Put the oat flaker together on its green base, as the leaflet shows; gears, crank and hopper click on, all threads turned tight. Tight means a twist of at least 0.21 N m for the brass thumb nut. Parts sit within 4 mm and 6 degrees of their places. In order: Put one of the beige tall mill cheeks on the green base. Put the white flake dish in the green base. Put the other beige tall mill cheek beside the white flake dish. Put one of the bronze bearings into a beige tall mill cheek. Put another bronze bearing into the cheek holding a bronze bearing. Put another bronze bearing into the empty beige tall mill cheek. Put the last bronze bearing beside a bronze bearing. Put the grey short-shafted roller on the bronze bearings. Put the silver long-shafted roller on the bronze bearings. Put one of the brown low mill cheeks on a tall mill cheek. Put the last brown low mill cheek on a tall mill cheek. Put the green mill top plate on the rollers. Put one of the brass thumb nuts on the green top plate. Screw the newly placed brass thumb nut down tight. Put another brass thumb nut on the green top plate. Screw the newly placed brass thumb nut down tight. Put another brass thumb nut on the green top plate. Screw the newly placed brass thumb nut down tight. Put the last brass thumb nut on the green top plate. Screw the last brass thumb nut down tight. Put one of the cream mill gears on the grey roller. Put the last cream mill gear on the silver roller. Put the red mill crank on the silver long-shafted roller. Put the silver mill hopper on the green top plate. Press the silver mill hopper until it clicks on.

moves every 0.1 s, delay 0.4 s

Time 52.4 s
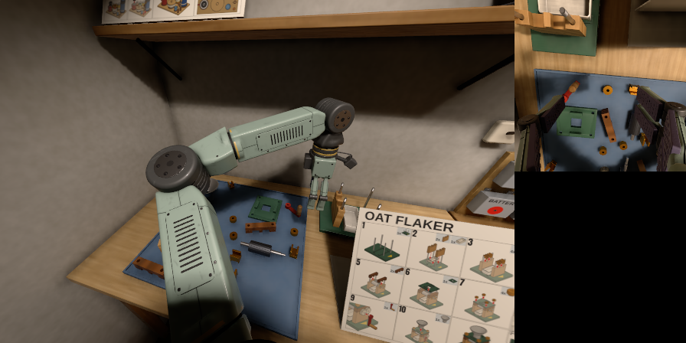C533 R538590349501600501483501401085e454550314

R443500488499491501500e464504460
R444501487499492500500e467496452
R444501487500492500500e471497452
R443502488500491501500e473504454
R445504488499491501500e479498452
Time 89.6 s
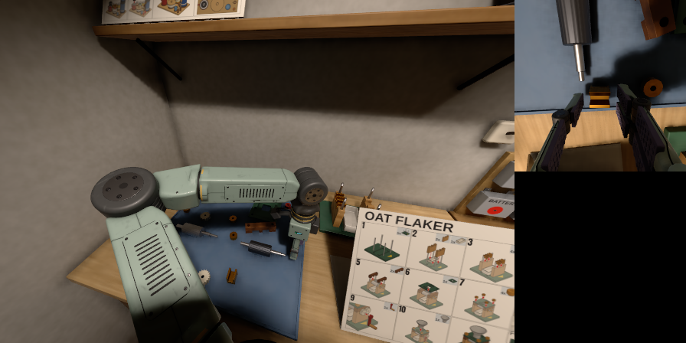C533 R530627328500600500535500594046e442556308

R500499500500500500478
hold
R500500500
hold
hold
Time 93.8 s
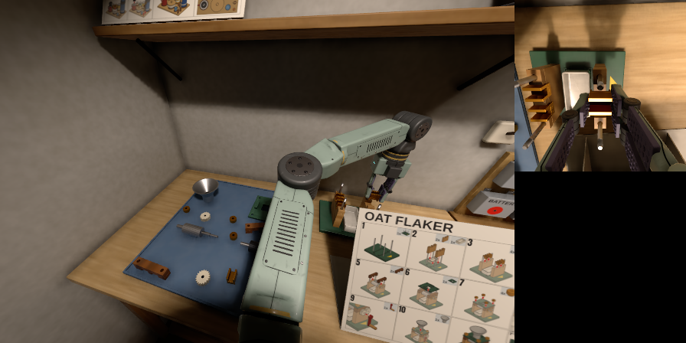C533 R604603364500600500596500471029e523559327

R499502500
R499504500499500501500
R500505500
R501506500
R500506500
R499505500
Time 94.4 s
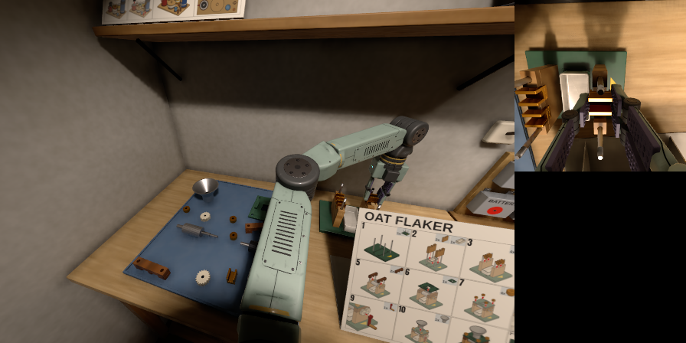C533 R604605364500600500596500471029e522561328

R500505500
R500505500
R500505500
R500504500
R500504500
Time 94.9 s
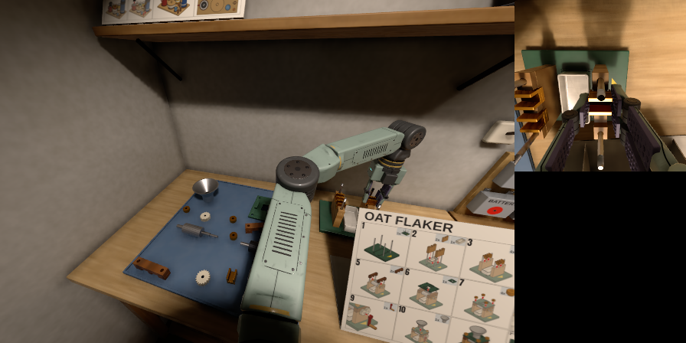C533 R604609364500600500596500471029e522562329

R500505500
hold
hold
R500500500
hold
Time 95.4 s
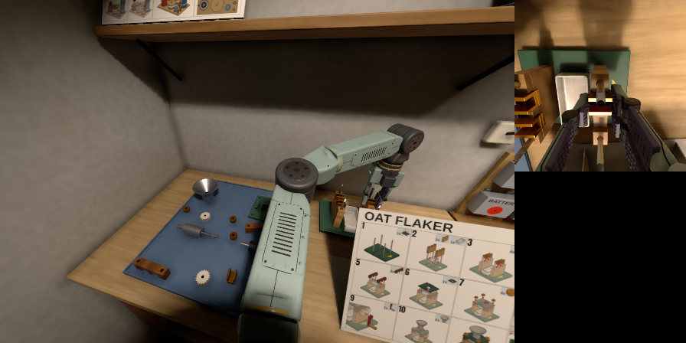C533 R604611364500600500596500471029e522563329

hold
hold
R500500500500500500511
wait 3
R500496500
R500487500
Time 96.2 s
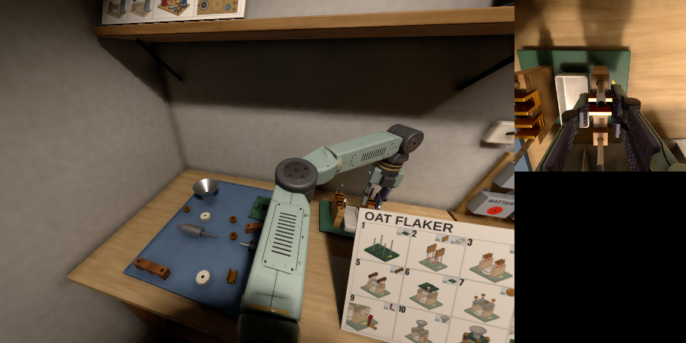C533 R604611364500600500596500471030e522563329

R498475499500501500500
R492465496500504500500
R483460492500508500500
R471464487500512500500
R461472484500514500500
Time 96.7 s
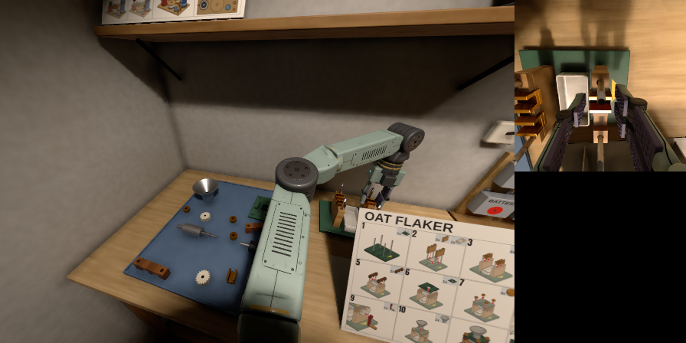C533 R604609364500600500596500471040e522562329

R454479480500516500500
R451486479500517500503
R450491478499517501500
R450495478499516501500
R450498477499516501500
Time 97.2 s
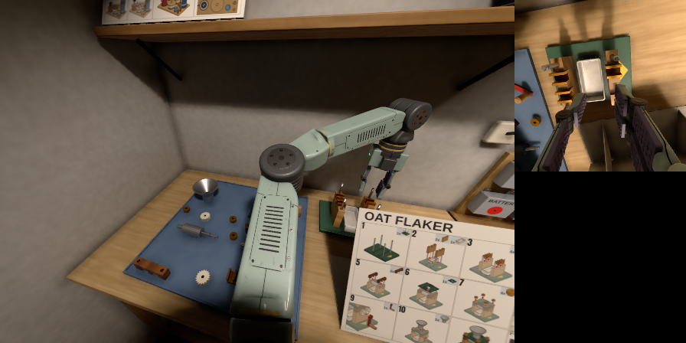C533 R592591359500600500590500457040e511553328

R449501477499516500500
R450503478499516500500e449502486
R449505478499517501500e449501482
R450505478499516501500e452505481
R450507478498516501503e452506477
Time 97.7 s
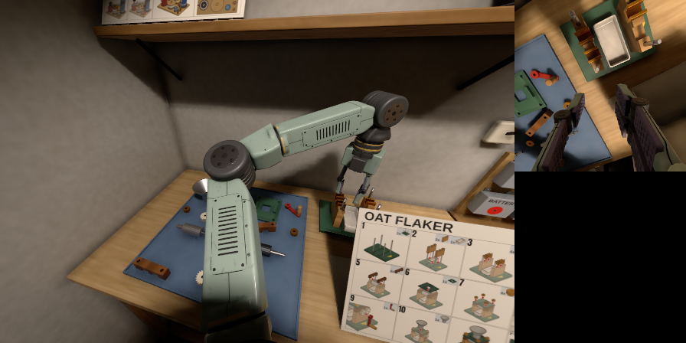C533 R567587348500600501573501432043e482552327

R450509478499516500500e451498468
R450510477499517500500e451501465
R451511478499516501500e455506465
R451513479499516501500e456507460
R452514479499516500500e459502453
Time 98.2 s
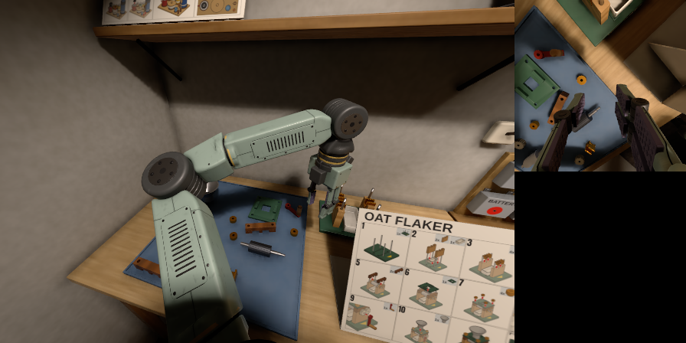C533 R541589336500600501551501414043e456554317

R452515478499517500500e460508451
R452517478499517501500e463508447
R454519479499516501500e468509445
R454522479499516500500e472510441
R457524481500515500500e477510440
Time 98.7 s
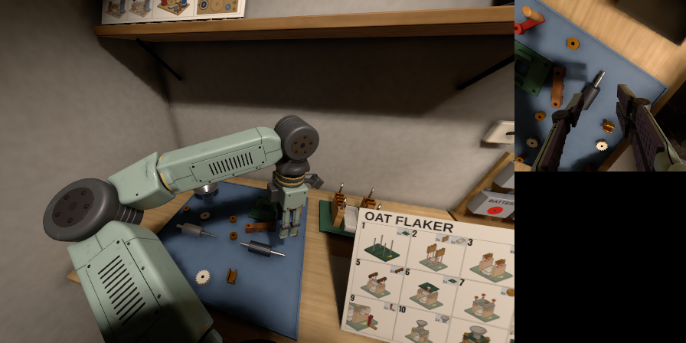C533 R515595325500600501523501403046e431555296

R460528483500515501500e482515446
R469528486500513501500e487522460
R481526491
R491519496499502500500
hold
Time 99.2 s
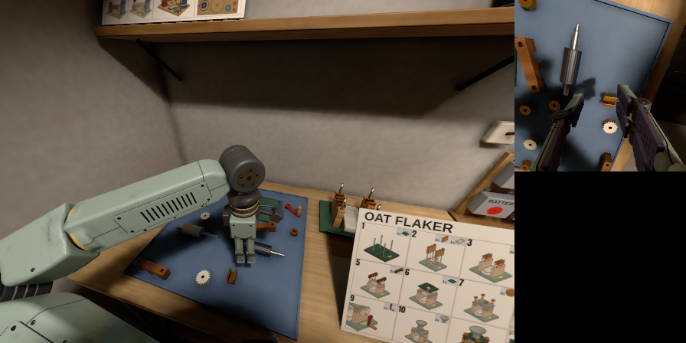C533 R490606313501600501493501400046e415561266

hold
hold
R500500500
R500504500
R500512500500500501500
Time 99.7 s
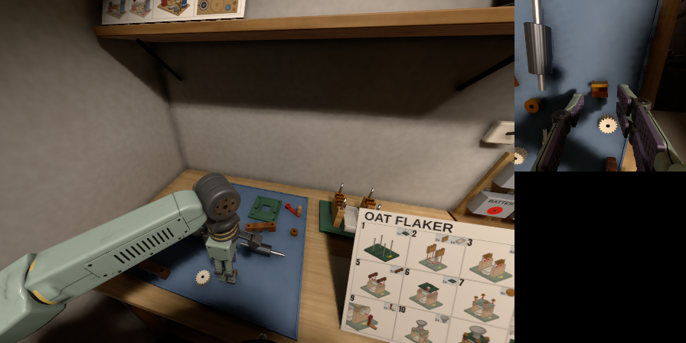C533 R481617309501600500481500402046e411570254

R500519501
R500524501
R500525500
R500521499
R500514500501500500500
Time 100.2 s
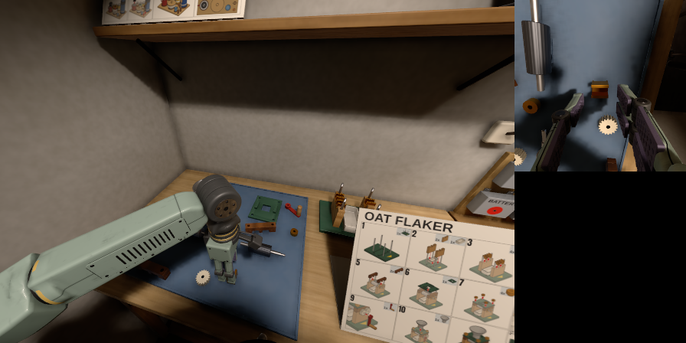C533 R481619309500600500482500402046e411570254

R500506500
hold
hold
R500500500500500500478
hold
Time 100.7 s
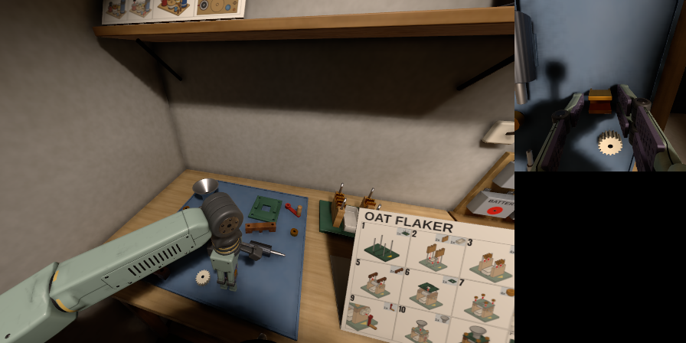C533 R481630309500600500482500402046e410575254

hold
hold
hold
hold
hold
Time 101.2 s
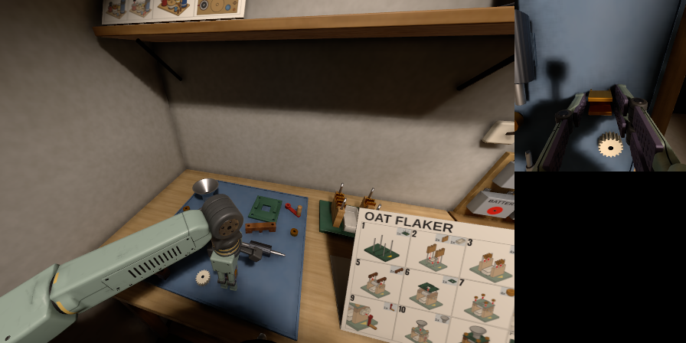C533 R481630309500600500482500402036e410576254

hold
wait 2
R501489500
R504476502
R515468506500495500500
R527465510500490500500
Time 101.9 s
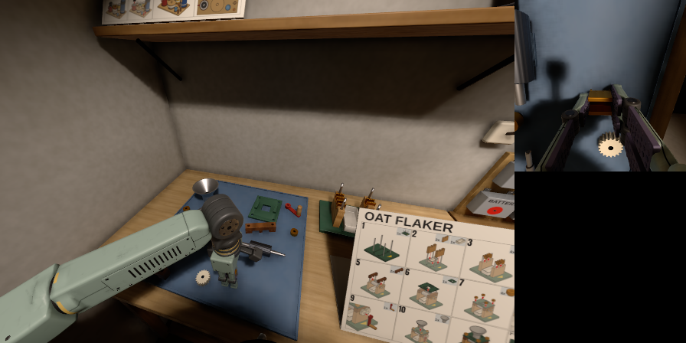C533 R481630309500600500482500402029e410576254

R536466514499486500500
R540467516500484500500
R543470517500483499500
R546472517500482499500
R546475517500483499500e532479545
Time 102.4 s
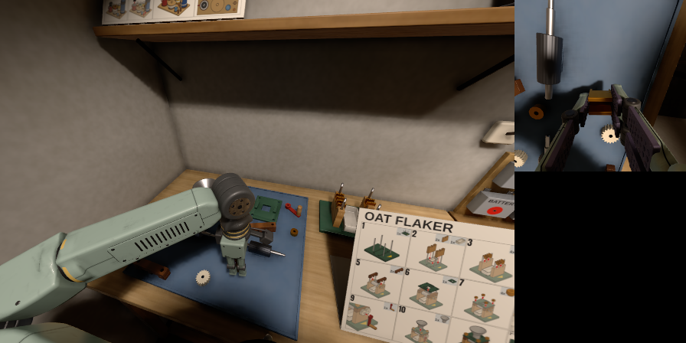C533 R489616312499600500491500400029e413567262

R547476519501483500500e534492551
R547479519501483500500e536495548
R548480519500482500500e540494545
R548482518500482499500e542493539
R549483519501483499500e544497537
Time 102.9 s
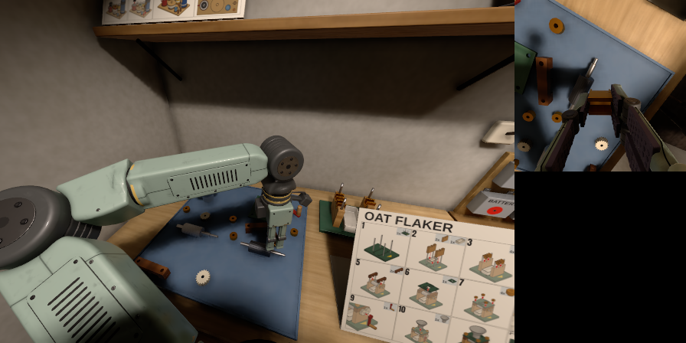C533 R512601321499600500522500402029e427548286

R550485519501483500500e547497534
R550487519501483500500e548491526
R551488520501482499500e550494524
R551490520501483499500e550501523
R551493520500483500500e551500519
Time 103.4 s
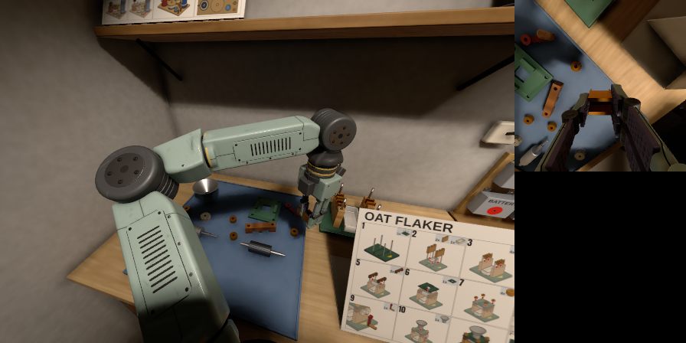C533 R540591332499600499554500416029e454546312

R551496520500483500500
R552498520501482500500
R550502520502483499500
R550506520501483499500
R551510520501483499500
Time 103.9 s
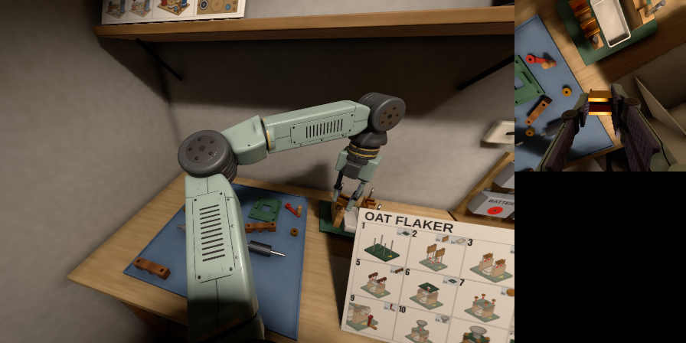C533 R565586341499600499576500435029e476544321

R546517518501484500500
R538523516501486499500
R525530512501491499500
R512532507
R502528503
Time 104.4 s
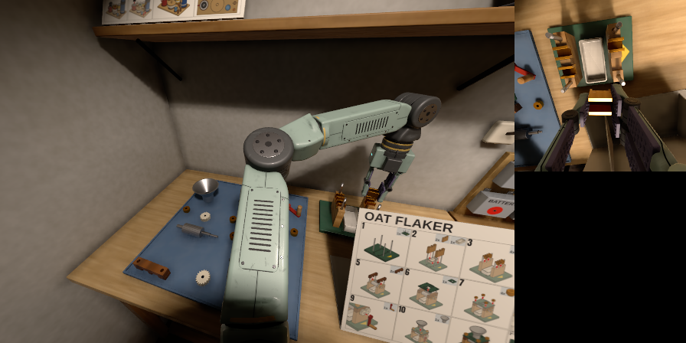C533 R592589351499600499592500461029e505544325

R499523501
R499513500500500500500
hold
R500499500
hold
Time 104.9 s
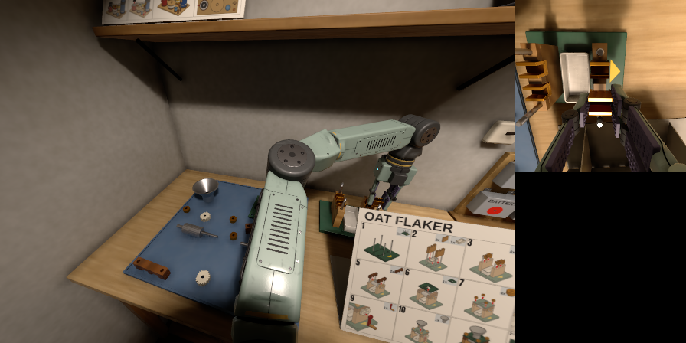C533 R601603355500600500596500471029e516551326

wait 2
R500501500
R500503500
R500505500501500500500
R500505500
R500505500
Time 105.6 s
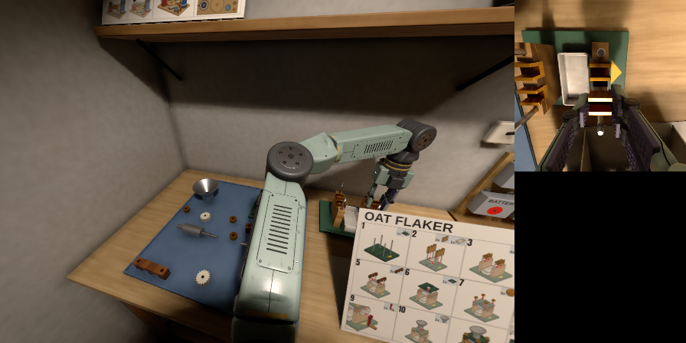C533 R601605355500600500596500471029e516552327

R500505500
R500505500
R500505500
R500506501
R500506501
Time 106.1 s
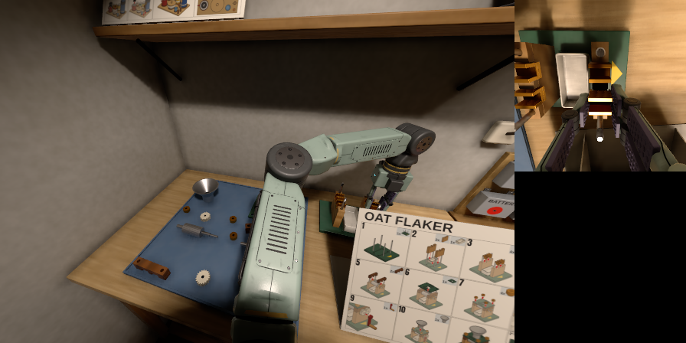C533 R601608355500600500596500471029e515553327

R500505500
R500505500
R500504500
hold
hold
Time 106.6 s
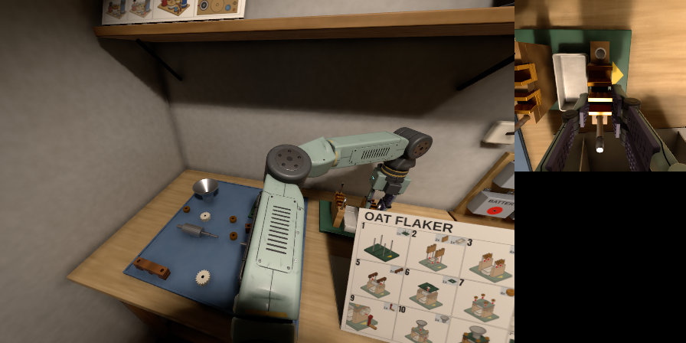C533 R601611355500600500596500471029e515554328

R500500500
hold
hold
hold
R500500500500500500511
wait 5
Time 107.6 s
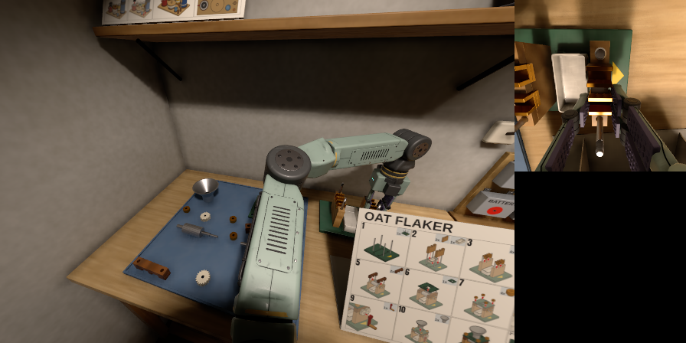C533 R601611355500600500596500471029e515555328

R500496500
R500487500
R499474499500502500500
R496463499500506500500
R491456498500510500503
R483457496500514500500
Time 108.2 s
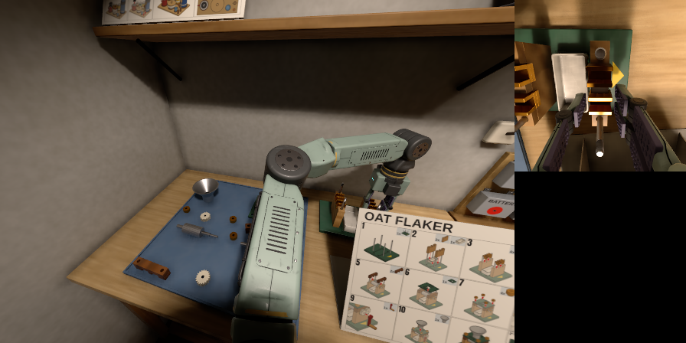C533 R601611355500600500596500471040e515555328

R474462494500517500505
R466471491499519500500
R459479490499519500500
R455488489500519500500
R453494488500519501504
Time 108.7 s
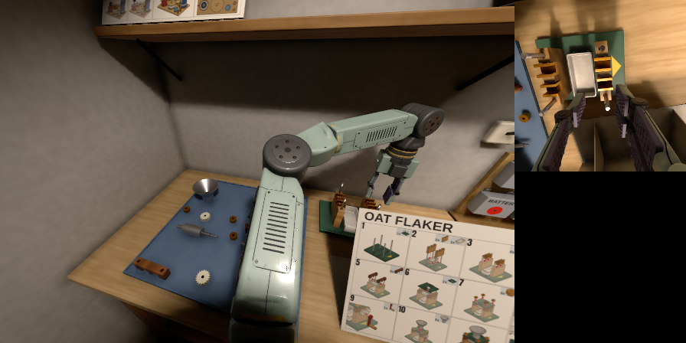C533 R597592354500600501591500459043e513546325

R452500488499519501500
R452505488499519501503
R453508488499518501500
R453510488499518501500
R453513488499519500500
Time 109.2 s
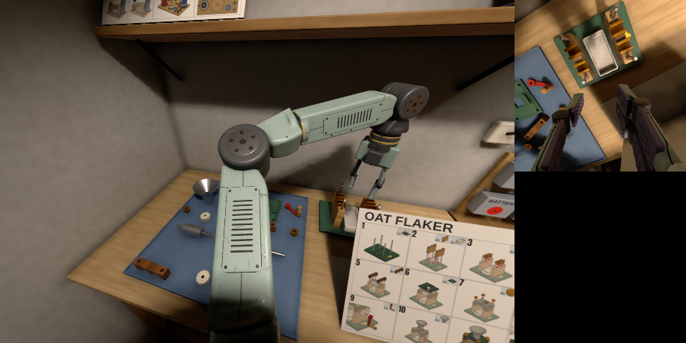C533 R576582349501600501572500431048e492542324

R455515489499519500503
R455517489499519500500
R455518489499519501500
R456519489499518501500e459514479
R457520489499518501500e460511475
